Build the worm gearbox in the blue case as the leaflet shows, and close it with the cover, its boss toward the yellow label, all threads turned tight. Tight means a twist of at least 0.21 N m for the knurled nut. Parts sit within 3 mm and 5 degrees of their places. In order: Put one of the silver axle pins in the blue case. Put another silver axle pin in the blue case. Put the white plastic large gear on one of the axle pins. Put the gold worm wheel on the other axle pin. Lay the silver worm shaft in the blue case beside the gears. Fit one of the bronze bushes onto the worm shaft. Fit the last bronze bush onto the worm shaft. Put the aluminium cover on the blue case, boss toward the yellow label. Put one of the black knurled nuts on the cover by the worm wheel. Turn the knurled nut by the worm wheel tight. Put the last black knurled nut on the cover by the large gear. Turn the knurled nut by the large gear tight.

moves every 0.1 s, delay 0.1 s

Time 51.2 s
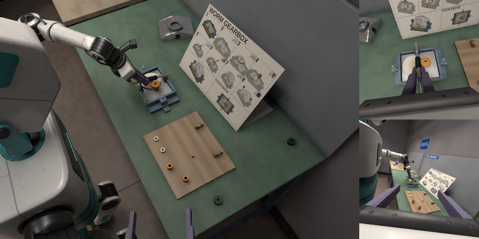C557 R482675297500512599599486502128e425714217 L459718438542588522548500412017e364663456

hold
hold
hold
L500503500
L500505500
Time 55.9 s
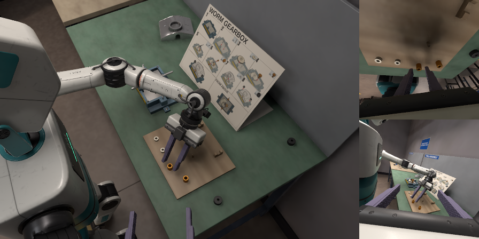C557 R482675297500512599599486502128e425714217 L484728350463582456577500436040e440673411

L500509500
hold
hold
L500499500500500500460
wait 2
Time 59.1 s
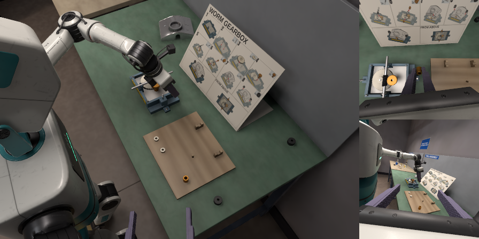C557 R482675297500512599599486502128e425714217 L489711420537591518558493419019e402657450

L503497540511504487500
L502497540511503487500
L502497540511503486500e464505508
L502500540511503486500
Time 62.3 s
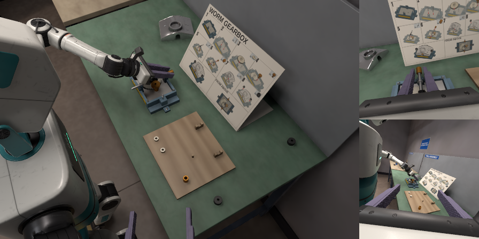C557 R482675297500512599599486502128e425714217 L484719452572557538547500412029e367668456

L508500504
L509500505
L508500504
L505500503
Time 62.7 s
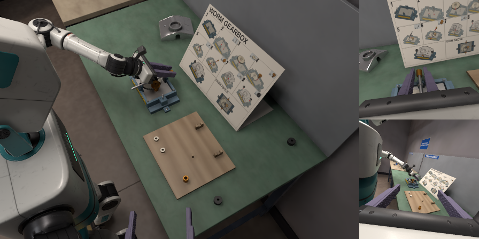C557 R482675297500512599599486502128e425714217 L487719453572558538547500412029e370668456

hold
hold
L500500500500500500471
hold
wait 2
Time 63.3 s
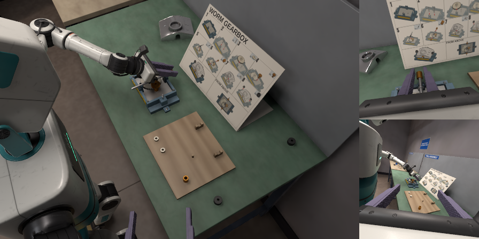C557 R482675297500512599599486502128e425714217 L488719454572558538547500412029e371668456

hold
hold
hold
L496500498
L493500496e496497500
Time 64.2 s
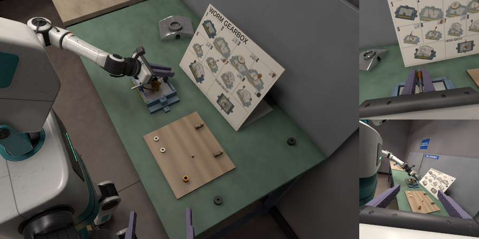C557 R482675297500512599599486502128e425714217 L485719452572557538547500412019e368667456

hold
L499500499
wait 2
L499500499500500500516
hold
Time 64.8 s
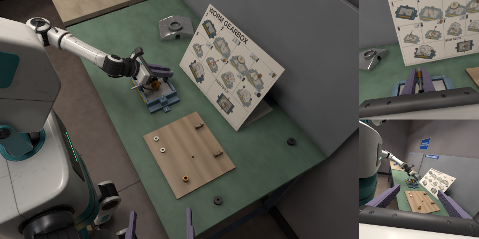C557 R482675297500512599599486502128e425715217 L484719452572557538547500412019e367667456

hold
hold
hold
hold
L499496499
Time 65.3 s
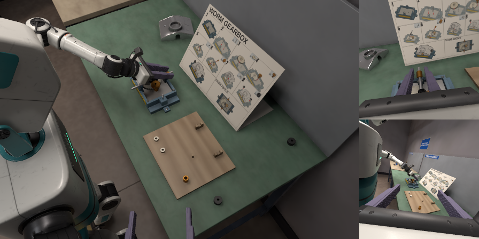C557 R482675297500512599599486502128e425715217 L484719452572557538547500412035e367667456

L496488498
L494477494500501500506
L492467487500502500500
L495470473500507500500
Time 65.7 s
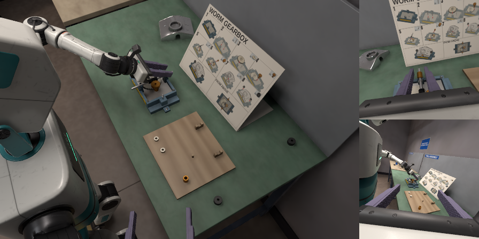C557 R482675297500512599599486502128e425715217 L482714450573557538547500411035e365666456

L503483457500513499500
L509494448500516499500e510498501
L511500444500517499500e516498501
L511502444500518499500
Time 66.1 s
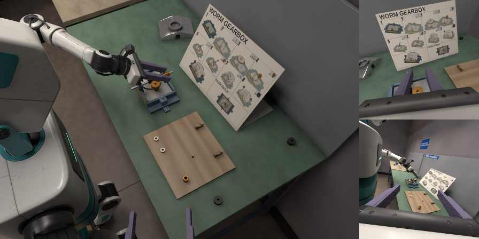C557 R482675297500512599599486502128e425714217 L482705433579557525531499405041e366663456

L511502444500518499500
L511502444500518500500
L510502443499518499500e524502499
L510502444499518499500e527500497
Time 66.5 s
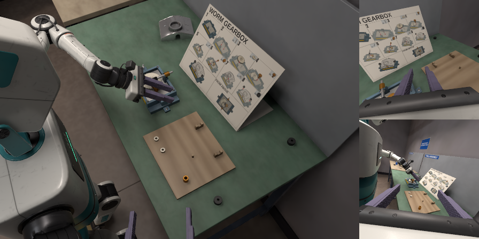C557 R482675297500512599599486502128e425714217 L487706408583556504504500400041e375665456

L510502444500518499500e530500496
L509502444500518499500
L508502444500518499500
L508502445499518499500
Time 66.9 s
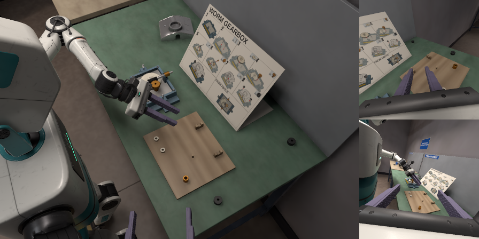C557 R482675297500512599599486502128e425714217 L491707383582555481477500403041e389665454

L508502444499518500500e534498489
L508502445500518499500e536496485
L508503446500518499500e535497483
L506508452500516499500e531499483
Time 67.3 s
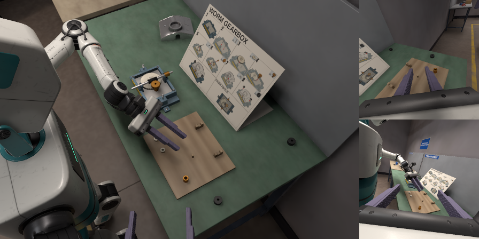C557 R482675297500512599599486502128e425715217 L495708358574554459451500413041e404665449

L505515461500513499500
L504520472499509500500
L502524484499505500500
L500524493500503500500
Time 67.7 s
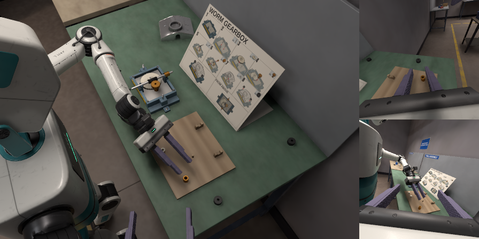C557 R482675297500512599599486502128e425714217 L498714340564553445435500424041e416667442

L500521497
L500515500
L500507500
Le501498500
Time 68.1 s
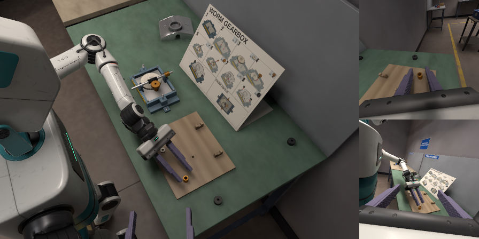C557 R482675297500512599599486502128e425714217 L498723338563553443433500426041e417674440

hold
hold
hold
L500507500
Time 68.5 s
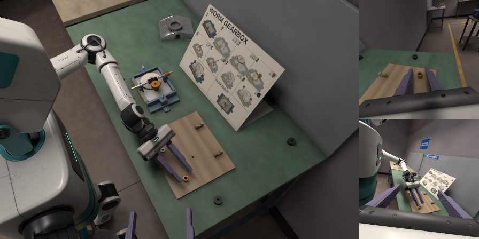C557 R482675297500512599599486502128e425714217 L498723338563553443433500426041e417674440

L500514500
L500516500
L500514500
L500508501
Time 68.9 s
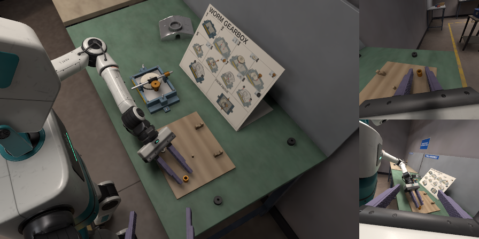C557 R482675297500512599599486502128e425714217 L498728338563553443433500426041e416678439

L500503501
hold
L500500500500500500460
hold
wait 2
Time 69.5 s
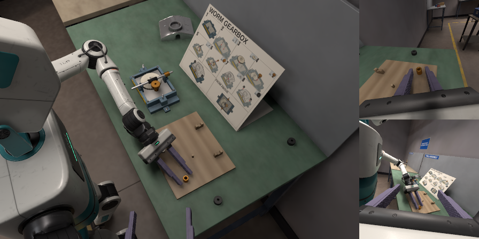C557 R482675297500512599599486502128e425714217 L498730338563553443433500426041e416680439

hold
hold
hold
hold
L500491500
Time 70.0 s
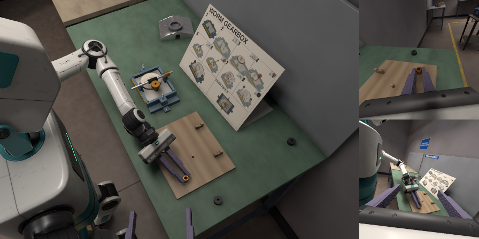C557 R482675297500512599599486502128e425714217 L498730338563553443433500426019e416680439

L499480501e502483503
L496469507501498504500e501468507
L491464515501495508500e497455510
L487471523501493512500e493452510
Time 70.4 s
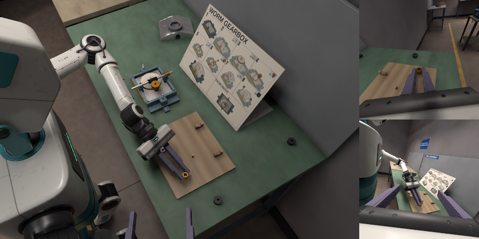C557 R482675297500512599599486502128e425714217 L497722340563555444434499425019e416672441

L484484529502492515500e487457510
L482493531502491516500e486466507
L481499532502490517500
L481501532502491517500
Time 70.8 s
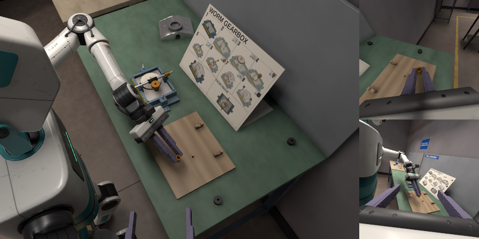C557 R482675297500512599599486502128e425714217 L491713352556568453445488417019e411654445

L481501532502491517500
L480502532502491517500
L480502532502491517500
L481501532502490517500e488487503
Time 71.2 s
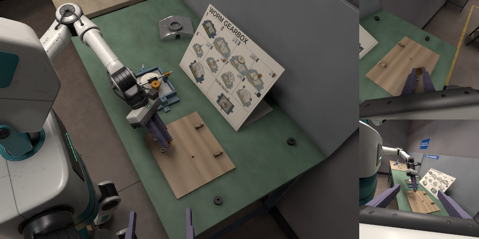C557 R482675297500512599599486502128e425714217 L482714366543582462462479410019e404648448

L481501532503490517500e491490502
L480500532503491517500e491492502
L479500531502491517500
L480500531502490517500
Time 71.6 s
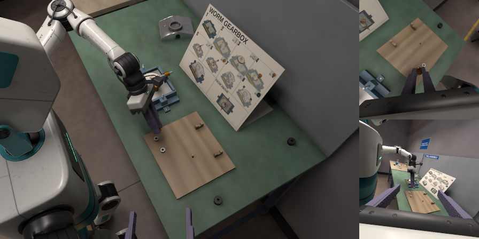C557 R482675297500512599599486502128e425714217 L473714380526592470481474405019e399644449

L480499531502491516500
L480499531503491516500
L480499531503491517500
L480499531502490517500
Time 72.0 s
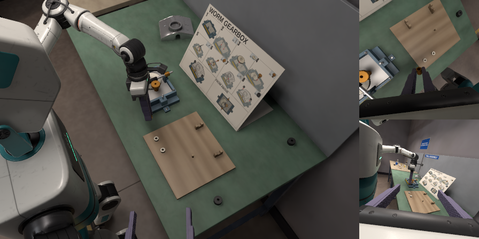C557 R482675297500512599599486502128e425714217 L464713394507597475502475403019e396642450

L480499531502490517500
L479498530503491516500
L479498530503491516500e501496499
L480498530502491517500e504497498
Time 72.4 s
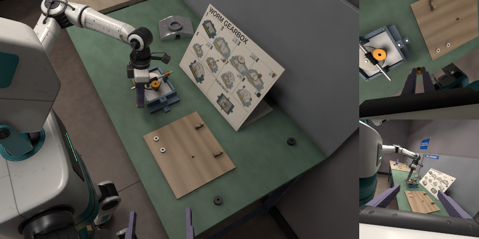C557 R482675297500512599599486502128e425714217 L455712407485596477522481404019e395642450

L480498530502491517500e504499498
L480498529503491516500
L481499528503491516500
L484509524502493513500
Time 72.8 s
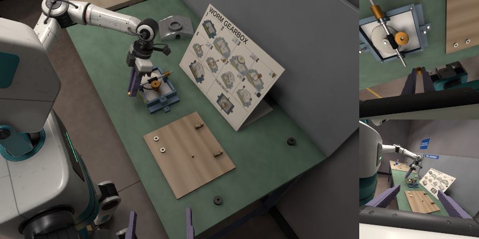C557 R482675297500512599599486502128e425715217 L446711421465591476539491408019e396642450

L488519517501495510500
L493519509
L498514503
L500507500501500500500
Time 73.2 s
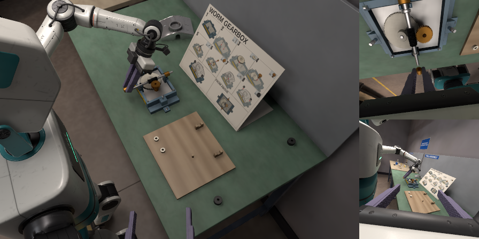C557 R482675297500512599599486502128e425715217 L440717428453585474547499412019e398646450

hold
hold
hold
L504499501
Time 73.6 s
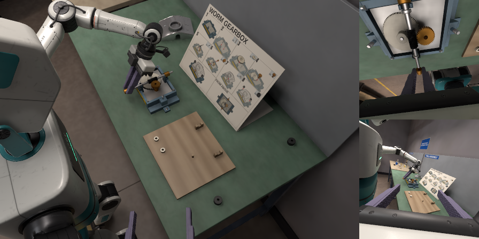C557 R482675297500512599599486502128e425715217 L440719428453585475547500412019e398646450

L507500503
L506500503
L505500503
L505500502
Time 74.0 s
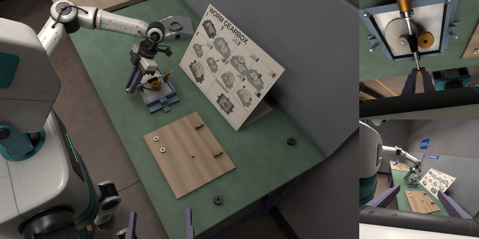C557 R482675297500512599599486502128e425715217 L443719429453585475547500412019e400646449

L505500503
L508500504
L511500505
L511500506
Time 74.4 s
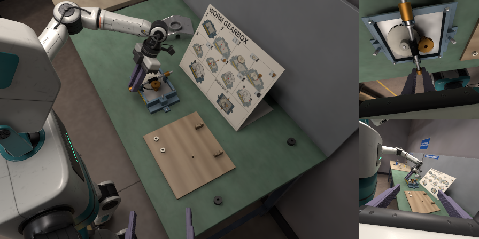C557 R482675297500512599599486502128e425715217 L446719431453585475547500412019e403647448

L511500506
hold
L502500501
hold
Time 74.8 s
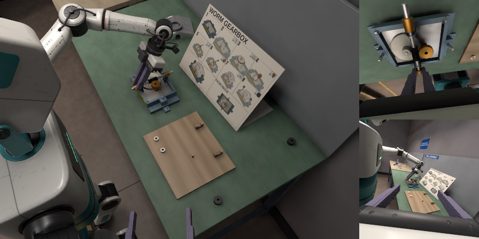C557 R482675297500512599599486502128e425715217 L449719433453585475547500412019e407648446

hold
L500500500500500500510
hold
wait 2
L499500500
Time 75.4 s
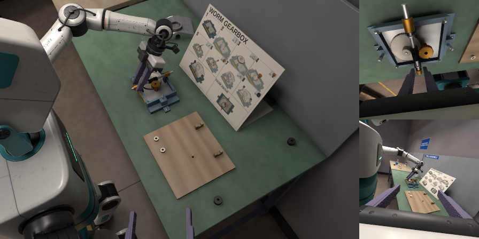C557 R482675297500512599599486502128e425715217 L449719433453585475547500412029e407648446

L496500498
L493500496
L495500497
hold
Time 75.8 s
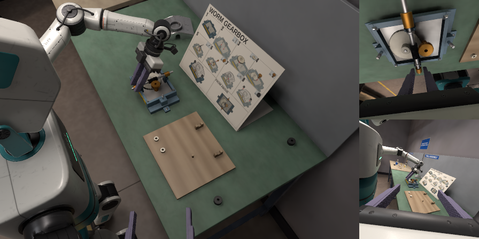C557 R482675297500512599599486502128e425715217 L447719432453585475547500412029e405647447

L500499500
L500499500500500500471
L500500500
hold
hold
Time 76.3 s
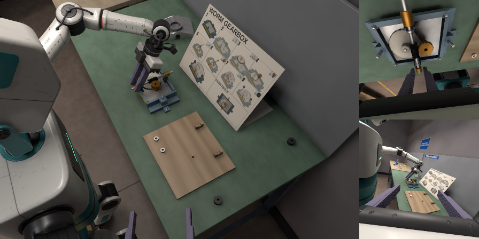C557 R482675297500512599599486502128e425715217 L447719432453585475547500412029e405647447

hold
hold
hold
L503500501
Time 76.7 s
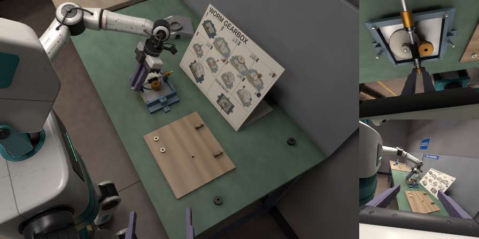C557 R482675297500512599599486502128e425715217 L447719432453585475547500412019e405647447

L505500503
L506500503
L505500502
L502500501
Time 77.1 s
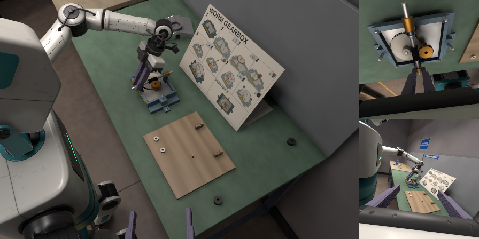C557 R482675297500512599599486502128e425715217 L449719433453585475547500412019e407648447

hold
hold
L502500501500500499516
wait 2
L501500501500500500500
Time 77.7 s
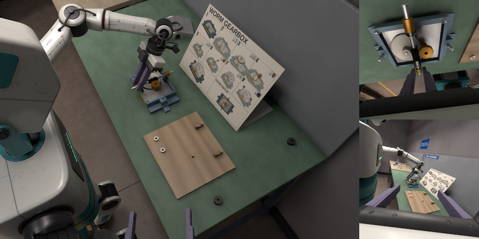C557 R482675297500512599599486502128e425715217 L450719433454585475547500412034e407648446

hold
hold
L498495499
L497487498
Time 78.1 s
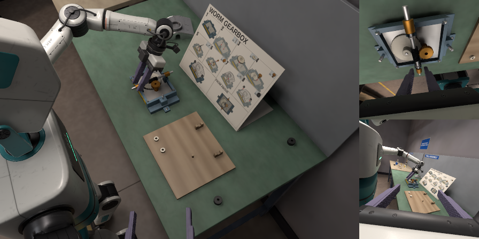C557 R482675297500512599599486502128e425715217 L450719433453585475547500412035e407648446

L495475500501500499540
L494463503501500497540e486478502
L497465516503501493540e483479503
L505480535505502488540
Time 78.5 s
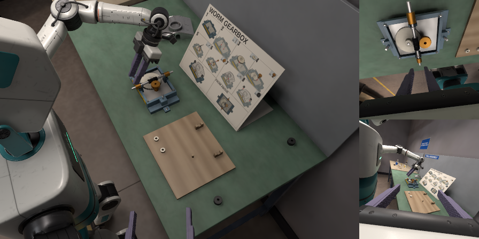C557 R482675297500512599599486502128e425714217 L448706434457587477547500412035e403642447

L511493549506502485540
L514499553507502483532
L514501553508503483500
L514501553509503483500
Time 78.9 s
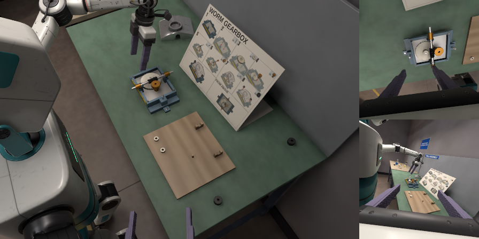C557 R482675297500512599599486502128e425714217 L452703455478597486544497410090e395639450

L515500553509502483500
L515500553508502482500
L515500553508503482500
L515500554508503482500
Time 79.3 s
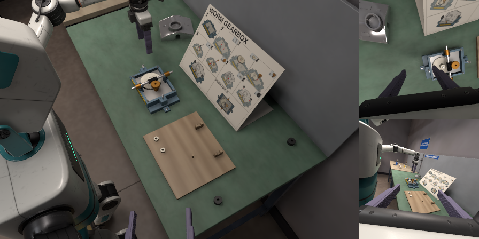C557 R482675297500512599599486502128e425714217 L459703479503600498540497408090e387641452

L515499553508502482500
L515499553508502483500e492508502
L515498553509502482500e495507503
L515499553509502482500
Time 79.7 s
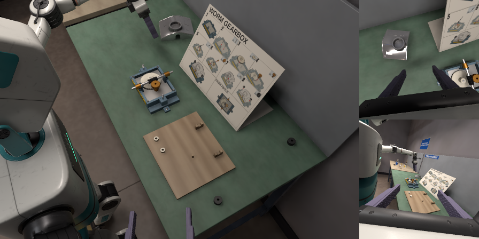C557 R482675297500512599599486502128e425714217 L465702502529595509535498406090e384645454

L513504546507502484500
L511514535506502488500
L508519522504501492500
L504520510
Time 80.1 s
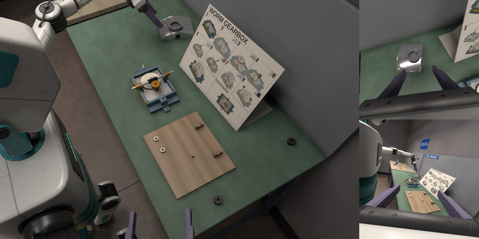C557 R482675297500512599599486502128e425714217 L470706520549586516532500405090e385651455

L502515503
L501508500
hold
hold
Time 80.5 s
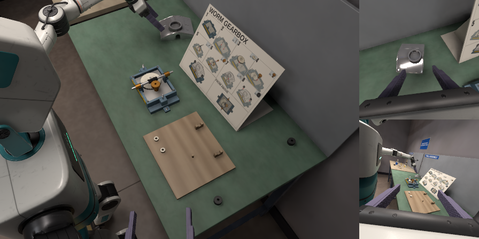C557 R482675297500512599599486502128e425714217 L471711521550585517532500405090e386654455

hold
B504500500
B517500500
B532500500
B542500500
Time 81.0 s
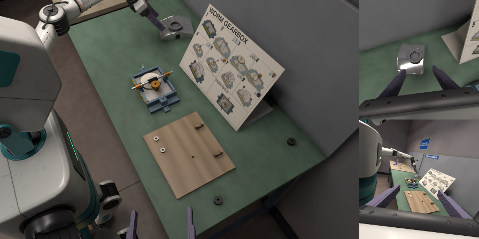C557 R484675298500512599599485502128e427714218 L473710523551585517532500405090e388654456

B543500500
B536500500
B521500500
hold
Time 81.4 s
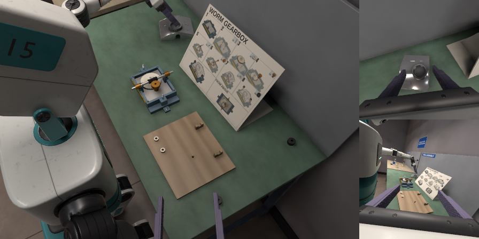C557 R500675307500512599599486502128e443714227 L489711531550585517532500405090e404654465

hold
hold
hold
hold
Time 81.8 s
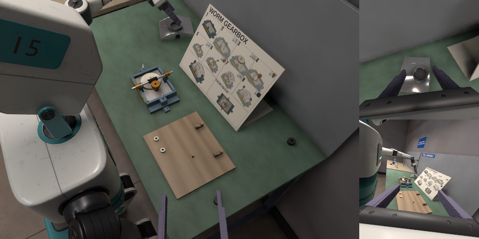C557 R501675308500512599599486502128e444714227 L490711532550585517532500405090e405654465

hold
L501506500
L502513500
L502519500
